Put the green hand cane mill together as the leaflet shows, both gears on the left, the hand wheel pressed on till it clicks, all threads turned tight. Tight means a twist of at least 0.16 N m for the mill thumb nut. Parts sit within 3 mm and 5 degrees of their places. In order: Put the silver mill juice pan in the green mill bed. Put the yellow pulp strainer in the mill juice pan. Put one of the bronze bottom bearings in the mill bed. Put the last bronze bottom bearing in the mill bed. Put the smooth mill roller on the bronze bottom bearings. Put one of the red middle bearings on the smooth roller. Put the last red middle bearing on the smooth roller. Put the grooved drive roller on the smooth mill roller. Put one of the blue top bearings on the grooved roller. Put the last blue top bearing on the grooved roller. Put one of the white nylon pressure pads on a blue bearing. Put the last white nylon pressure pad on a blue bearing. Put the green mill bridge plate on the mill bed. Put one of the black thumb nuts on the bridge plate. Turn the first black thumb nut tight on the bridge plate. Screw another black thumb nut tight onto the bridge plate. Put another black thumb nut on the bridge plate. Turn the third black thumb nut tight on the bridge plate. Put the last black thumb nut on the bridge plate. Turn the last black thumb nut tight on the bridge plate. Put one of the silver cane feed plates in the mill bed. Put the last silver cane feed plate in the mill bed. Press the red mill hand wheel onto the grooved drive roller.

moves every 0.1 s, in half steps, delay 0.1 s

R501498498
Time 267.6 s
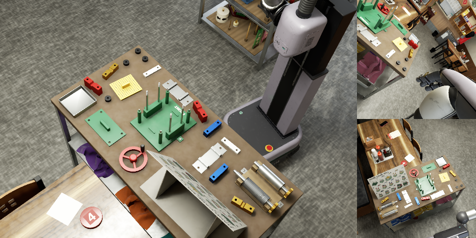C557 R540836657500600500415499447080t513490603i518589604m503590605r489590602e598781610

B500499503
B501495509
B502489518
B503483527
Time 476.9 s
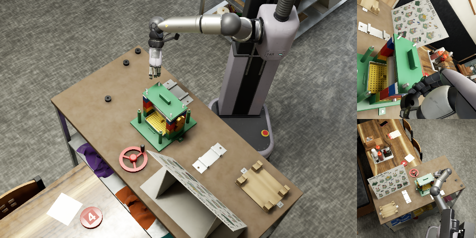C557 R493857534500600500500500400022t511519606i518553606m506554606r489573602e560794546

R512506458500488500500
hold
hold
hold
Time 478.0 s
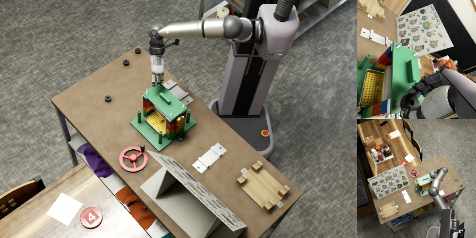C557 R494858528500600500505500400022t511519606i518553606m506554606r489573602e560795545

R505500497503498497500
R505502494505498494500
R505502494
hold
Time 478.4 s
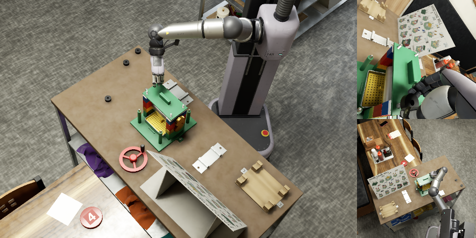C557 R494859528503600502506502400022t511519606i518553606m506554606r489573602e560796544

hold
hold
R504502501
R504508501
R504514501
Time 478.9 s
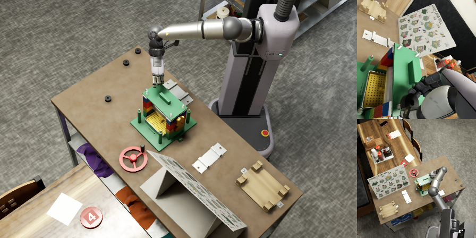C557 R495859528503600502506502400022t511519606i518553606m506554606r489573602e560796544

R503516500
R502512501
hold
hold
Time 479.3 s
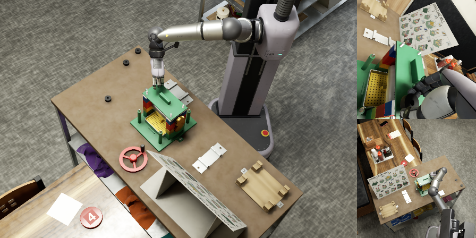C557 R495862528503600502506502400022t510519606i518553606m506554606r489573602e559796543

hold
R503506500500502503500
R503512500502502504500
R503510500
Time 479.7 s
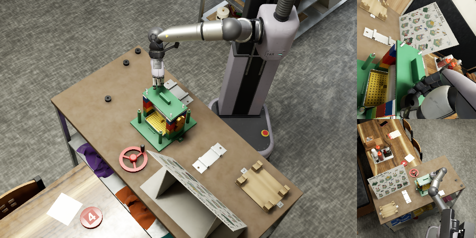C557 R495863528502600503505502400022t510519606i518553606m506554606r489573602e560797543

hold
hold
R505506497496498502500t502507499i499494498m499497499
R512508492493498502500t501502500i500498500m499499500
R533508483t500499500i500501500m500501500r500501500
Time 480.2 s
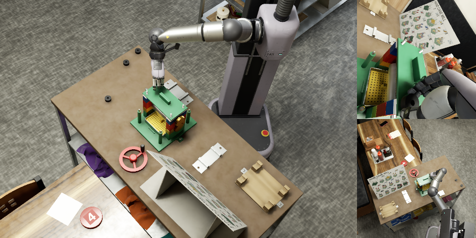C557 R495864527500600502505502400023t510517606i518552606m505554606r489573602e560797543

R557506480t500500499i500504500m501502500r500503500
R568502497t501500499i500505500m501504500r500504500
R562498526t501498499i500506500m501505500r500505500e542476509
R525500545t502495500i500510500m499508500r501511499
